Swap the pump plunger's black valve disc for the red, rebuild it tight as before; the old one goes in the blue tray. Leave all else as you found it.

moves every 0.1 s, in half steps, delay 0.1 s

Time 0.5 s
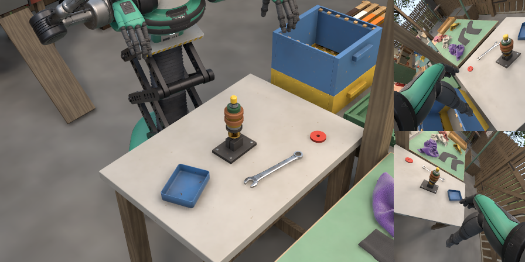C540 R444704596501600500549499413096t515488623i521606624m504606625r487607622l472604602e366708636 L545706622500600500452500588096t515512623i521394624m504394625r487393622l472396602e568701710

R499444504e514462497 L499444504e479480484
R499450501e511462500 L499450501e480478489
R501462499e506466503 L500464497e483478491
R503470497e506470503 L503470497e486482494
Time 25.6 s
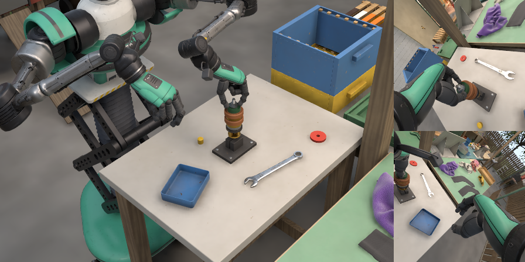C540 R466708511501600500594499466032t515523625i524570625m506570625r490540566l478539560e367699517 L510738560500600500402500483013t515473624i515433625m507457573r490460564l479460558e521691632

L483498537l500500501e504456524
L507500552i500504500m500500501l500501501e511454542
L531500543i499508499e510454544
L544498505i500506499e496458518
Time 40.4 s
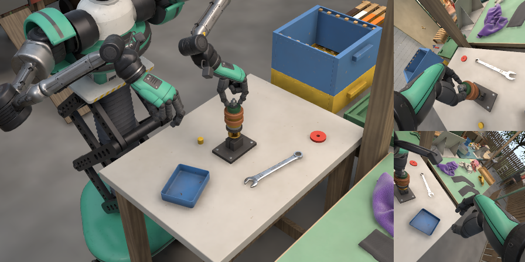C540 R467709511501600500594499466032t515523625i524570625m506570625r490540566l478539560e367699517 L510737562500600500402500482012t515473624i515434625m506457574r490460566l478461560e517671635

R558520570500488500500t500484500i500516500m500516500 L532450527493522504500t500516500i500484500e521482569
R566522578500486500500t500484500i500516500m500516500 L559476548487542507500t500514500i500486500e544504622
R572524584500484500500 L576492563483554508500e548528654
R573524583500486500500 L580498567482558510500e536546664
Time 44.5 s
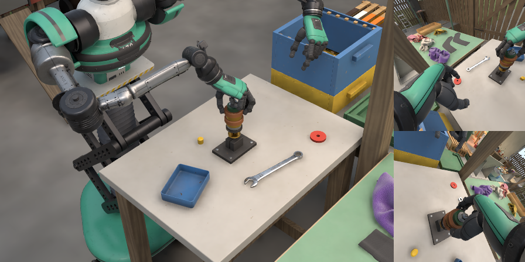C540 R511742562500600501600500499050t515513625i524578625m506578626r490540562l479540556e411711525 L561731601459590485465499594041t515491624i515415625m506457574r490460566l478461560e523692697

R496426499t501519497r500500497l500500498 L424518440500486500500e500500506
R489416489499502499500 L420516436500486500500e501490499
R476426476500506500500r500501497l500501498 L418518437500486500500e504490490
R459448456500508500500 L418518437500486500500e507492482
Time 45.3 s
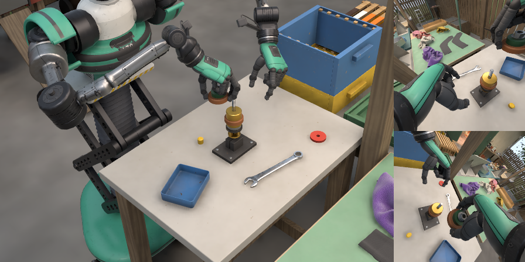C540 R499720548501600501599499490050t515513625i524578625m506578626r490541557l478541552e401702520 L529739575463590478447499585041t515491624i515415625m506457574r490460566l478461560e525690692

R441476435499512501500 L434516450500492500500
R441476435500512500500r500502499 L439514459
R440478433501512501500 L448516464
R440478433500512503500 L462520476
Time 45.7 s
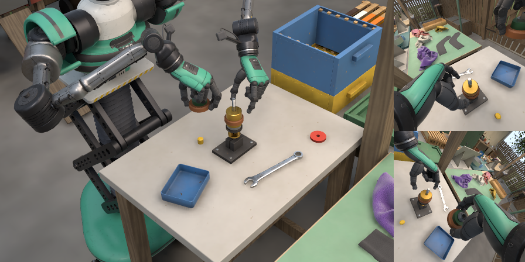C540 R486716534501600501598499480050t515513625i524578625m506578626r490543556l478542551e388701517 L515742565464590477444499583041t515492624i515415625m506457574r490460566l478461560e527686682

R442478433499512501500 L477522486
R442476433500512500500 L490516493
R441478435500512500500 L496508499
R448480442500512500500
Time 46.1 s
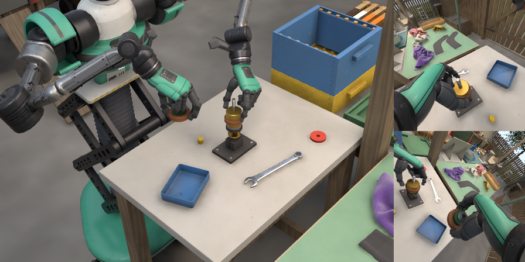C540 R473711519501600501596499471050t515513625i524578625m506578626r490543556l478542551e375700516 L511746562464590477444499583041t515491624i515415625m506457574r490460566l478461560e528687677

R458484454500510503500
R476490473
R493494490500502500500
hold
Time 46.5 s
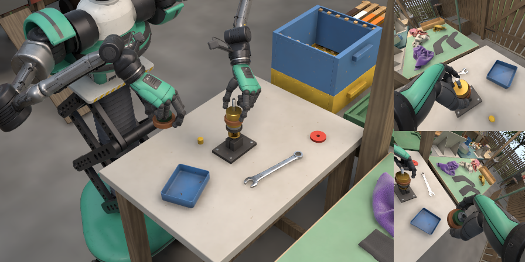C540 R466709511500600501594500466050t515513625i524578625m506578626r490543556l478542551e367699517 L510746562464590476444499583041t515492624i515415625m506457574r490460566l478461560e528687677

hold
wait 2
L503498500t500494500i500505500
hold
hold
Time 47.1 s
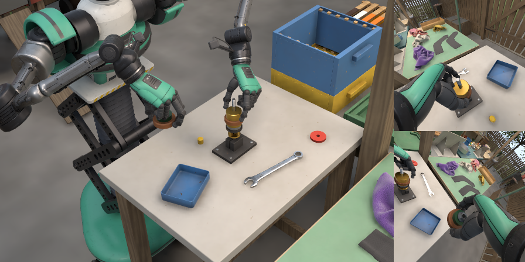C540 R466709511500600501594500466050t515513625i524578625m506578626r490543556l478542551e367699517 L511746562464590476444499583037t515489624i515417626m506457574r490460566l478461560e528687677

Lt500496500i500505500
Lt500497500i500505500
Lt500497500i500505500
Lt500497500i499505500
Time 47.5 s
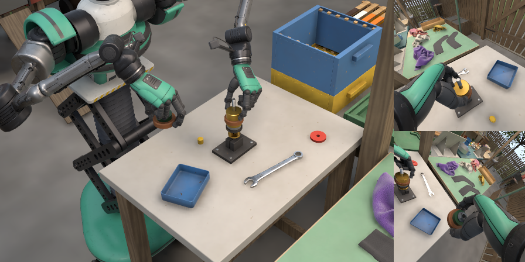C540 R466709511500600501594500466050t515513625i524578625m506578626r490543556l478542551e367699517 L511746562464590476444499583029t515484624i515423626m506457574r490460566l478461560e528687677

Lt500496500i499505500
Lt500501500i500502500
Lt501494499i501506499m500500499r500500499
Lt501487498i502512497m500500497r500500497l501500498
Lt501482497i502517496
Lm500500497r500500497l501499497
L500496500t501482497i501517497m500500497r500500497l501500497e500492500
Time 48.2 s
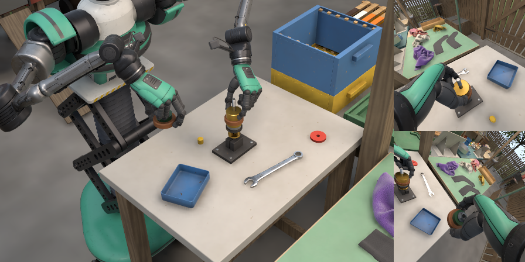C540 R466709511500600501594500466050t515513625i524578625m506578626r490543556l478542551e367699517 L511746562464590476444499583025t515482624i516427625m506457571r490460564l479461558e528687677

L500484500m500500497r500500497e499490501
L499466501m500500497r500500497l500500498e496486504
L499442501m500500497r500500497l500500498e494478508
L499424501
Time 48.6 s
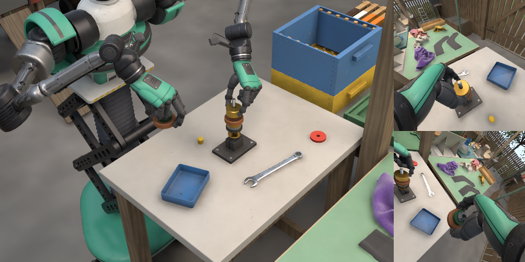C540 R466709511500600501594500466050t515513625i524578625m506578626r490543556l478542551e367699517 L511742562464590476444499583025t515482624i514427626m506457568r490460560l479461555e528685677

L501414504i503517496m500500497r500499497l500499498
L508418511
L529452536
L551494560m500499498r499499499l500499499
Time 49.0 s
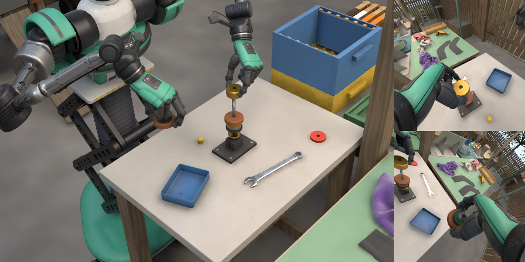C540 R466709511500600501594500466050t515513625i524578625m506578626r490543556l478542551e367699517 L512725564464590476444499583025t515482624i515427626m506457565r490459557l479460552e526681680

R500498503 L552544561
L541578547e491534542
L532594536m500499499r500499499l500499499e494530531
L529596533e493530527
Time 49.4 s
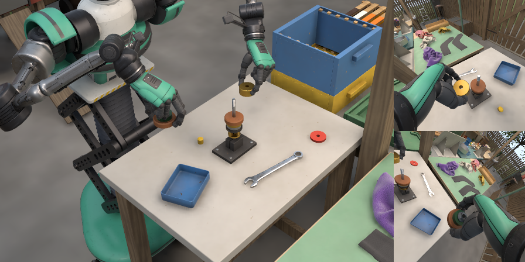C540 R466709511500600501594500466050t515513625i524578625m506578626r490543556l478542551e367699517 L522736575464590476444499583026t515482624i515427626m506456563r490458557l478459552e525687691

L528596534
L527596536
L529598536
L529596533
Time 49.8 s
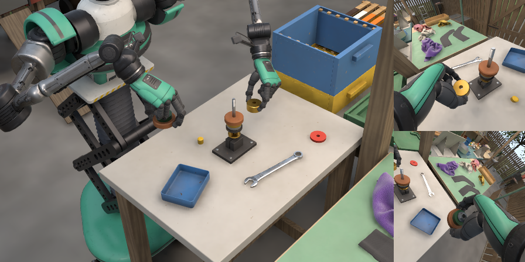C540 R466709511500600501594500466050t515513625i524578625m506578626r490543556l478542551e367699517 L528757582463590476444499583026t515482624i515427626m506455562r490458556l478458551e524694696

L521590524
L510578513e507508484
L503556506e507508482
L501534501e504508490
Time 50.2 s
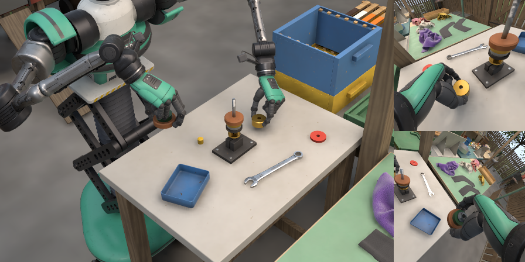C540 R466709511500600501594500466050t515513625i524578625m506578626r490543556l478542551e367699517 L532775586463590476444499583026t515482624i515427626m506455562r490458556l478458551e524698695

L500518503e501510496
Le499510504
hold
hold
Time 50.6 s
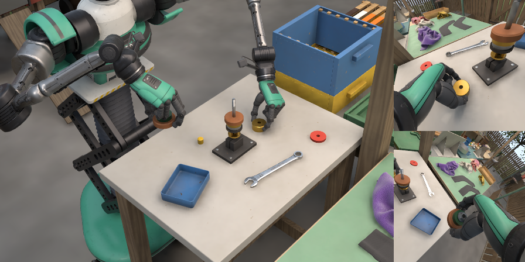C540 R466709511500600501594500466050t515513625i524578625m506578626r490543556l478542551e367699517 L532779586464590476444499583026t515482624i516427626m506455562r490458556l478458551e524700694

L500500500
hold
L500502500t501486498i501513497r500499500
Lt500495499i500504499r500499500
Lt500501500i500499500r500501500
Lt500501500i500499500r500501500
Lt500502500i500498500
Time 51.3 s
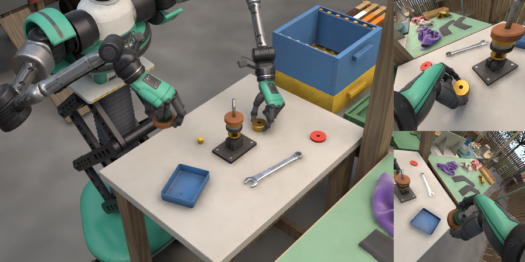C540 R466709511500600501594500466050t515513625i524578625m506578626r490543556l478542551e367699517 L532779586464590476444499583028t515484624i515426625m506455562r490458556l478458551e524700694

Lt500502500i500498500
Lt500505500i500493500m500501502r500500501l500501501
Lt500510500i500489500m500501506r500502503
Lt500511500i500488500r500501506l501502505
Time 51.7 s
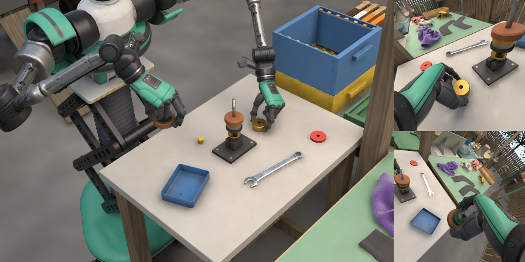C540 R466709511500600501594500466050t515513625i524578625m506578626r490543556l478542551e367699517 L532779586464590476444499583034t515487624i515421626m506455563r490458557l478459551e524700694

Lt500507500m500500506l501501503
Li500496500m500500506r500500503l500500504
Lr500500502l500501504
L499494501m500501504r500500502
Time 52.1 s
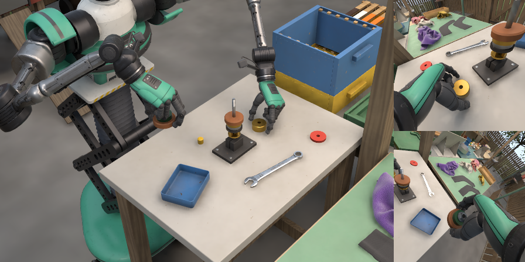C540 R466709511500600501594500466050t515513625i524578625m506578626r490543556l478542551e367699517 L532779586464590476444499583047t515496624i515411626m506456571r490459562l478460556e525700694

L499466499r500500502l501501503
L496434493m500500501r500500502
L485414476r500500502
L472410457r500500502
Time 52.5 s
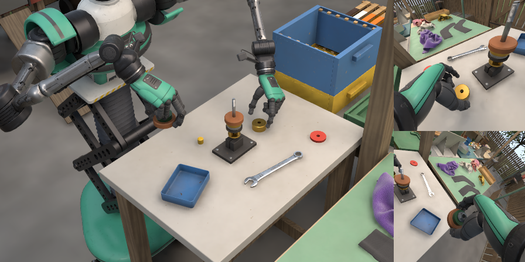C540 R466709511500600501594500466050t515513625i524578625m506578626r490543556l478542551e367699517 L532770585464590476443499582047t515496624i515411626m506457574r490460565l479461559e524699696

L466410446e511470472
L464414440
L458426440
L449446443
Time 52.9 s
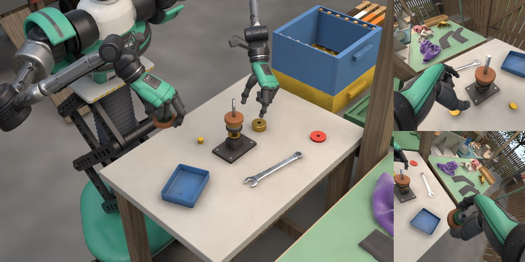C540 R466709511500600501594500466050t515513625i524578625m506578626r490543556l478542551e367699517 L524751573464590476444499583047t515496624i515411626m506456574r490460566l479461559e526694691

L445474450
L447502457e510486453
L459518470
L473522481
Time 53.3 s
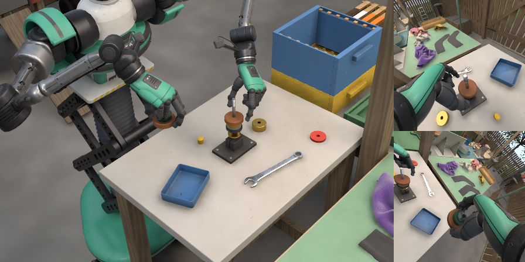C540 R466709511500600501594500466050t515513625i524578625m506578626r490543556l478542551e367699517 L513748564464590477444499583047t515496624i515411626m506456574r490460566l479461559e528690680

L487518493
L496508499
hold
hold
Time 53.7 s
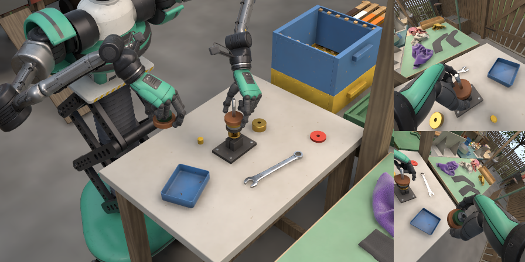C540 R466709511500600501594500466050t515513625i524578625m506578626r490543556l478542551e367699517 L511751562464590476444499583047t515496624i515411626m506456574r490460566l479461559e529690677

L499500501t500498500i500502500
L499502501t500496500i500504500
Lt500496500i500504500
Lt500496500i500504500
Lt500496500i500504500
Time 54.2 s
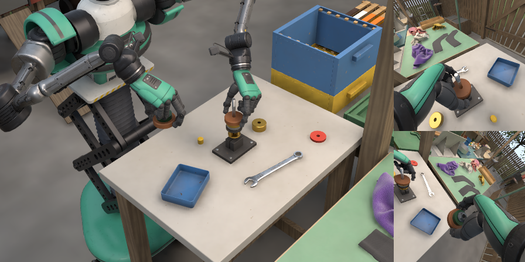C540 R466709511500600501594500466050t515513625i524578625m506578626r490543556l478542551e367699517 L511751562464590476444499583042t515492624i515415626m506456574r490460566l479461559e529690677

Lt500496500i500504500
Lt500496500i500504500
Lt500496500i500505500
Li500505500
Lt500498500i500503500
Lt501491499i501509499m500500498r500500498l500500498
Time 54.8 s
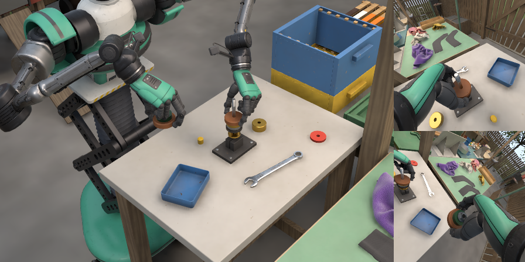C540 R466709511500600501594500466050t515513625i524578625m506578626r490543556l478542551e367699517 L511751562464590476444499583035t515488625i515420626m506456574r490460566l479461559e529690677

Lt501484498i501515498m500500497r500500497
Lt501483498i501517498m500500497l501500497
L500498500t501481498i502519497m500500497r500500497l501499497
L500484500i502519497m500500497r500500497
L500468500t501481497m500500497l500500498
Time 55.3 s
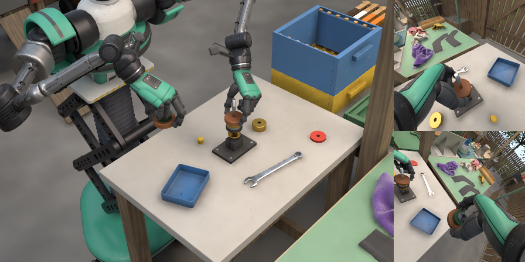C540 R466709511500600501594500466050t515513625i524578625m506578626r490543556l478542551e367699517 L511751562464590476444499583033t515487624i515421626m506456571r490460563l479461556e529690677

L499446501m500500497r500500497l500500498
L499430501
Re500498500 L500420500t501482497m500500497r500499497l500499498e494470506
L497420503
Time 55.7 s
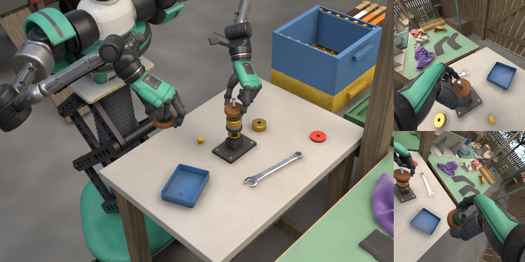C540 R466709511500600501594500466050t515513625i524578625m506578626r490543556l478542551e367699517 L511741562464590476444499583033t515486624i515421626m506456567r490460560l479460554e528688678

L489430520500504500500m500500497r499499498l500499498
L479448544500506500500
L468478565500510500500
L461512578500512500500m500499499r500499499l500499499
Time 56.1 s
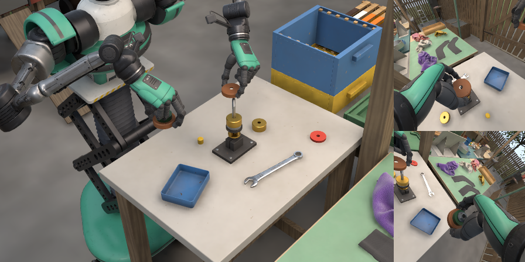C540 R466709511500600501594500466050t515513625i524578625m506578626r490543556l478542551e367699517 L509727566464590477445499584033t515486624i515421626m506456564r490459557l478459552e526684683

L466550568501514501500
L476578549501514501500
L481596535501514501500
L486600528501512501500e493526521
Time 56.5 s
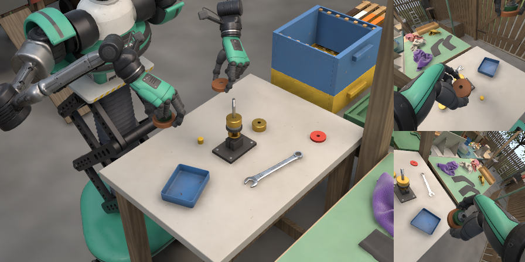C540 R466708511500600501594500466050t515513625i524578625m506578626r490543556l478542551e367699517 L502735580461590480453499588033t515486624i515421626m506455563r490458556l478458551e523691696

L486600528500512500500e494518514
L486598528500512500500e496520513
L487598527500512500500
L489596525500510500500
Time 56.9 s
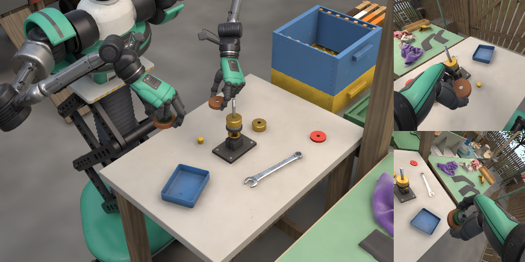C540 R466709511500600501594500466050t515513625i524578625m506578626r490543556l478542551e367699517 L499756586459590484461499592033t515486624i515421626m506455563r490458556l478458551e522696699

L493588518500506500500
L496576510500504500500
L497556506
L499534501
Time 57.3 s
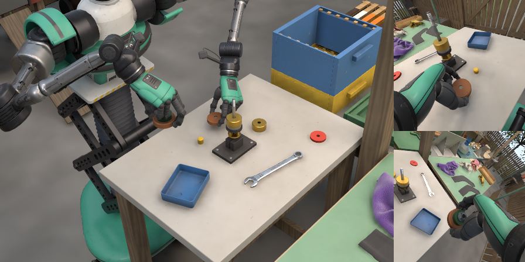C540 R466708511500600501594500466050t515513625i524578625m506578626r490543556l478542551e367699517 L497775590458590486467499594033t515486624i515421626m506455563r490458556l478458551e523701698

L500516500
hold
L501502501
hold
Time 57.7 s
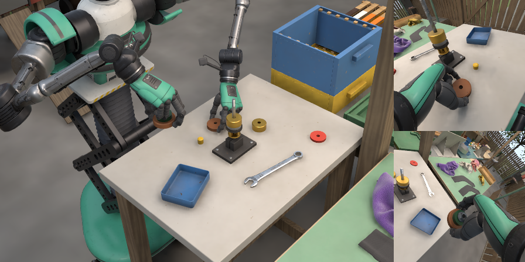C540 R466708511500600501594500466050t515513625i524578625m506578626r490543556l478542551e367699517 L497780590458590486467499594033t515487624i515421626m506455563r490458556l478458551e524702696

hold
Lt500491499i501509499
Lt500499500i499500500
Lt500501500i500499500
Lt500502500i500498500
Lt500502500i500498500
Lt500502500i500497500
Lt500507500i500491500m500501504r500501504l500501503
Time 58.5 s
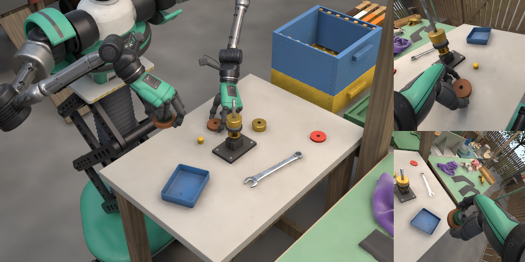C540 R466709511500600501594500466050t515513625i524578625m506578626r490543556l478542551e367699517 L497780590458590486467499594037t516489624i516420626m506455563r490458556l478458551e523702696

Lt499508500i499490500m500502507
Li499490500m500502508r500503504l501502506
Lt499505500i499493499m500500506r500501505l500501503
L503484500t499501500i500498500m500499505r500500506l501501505
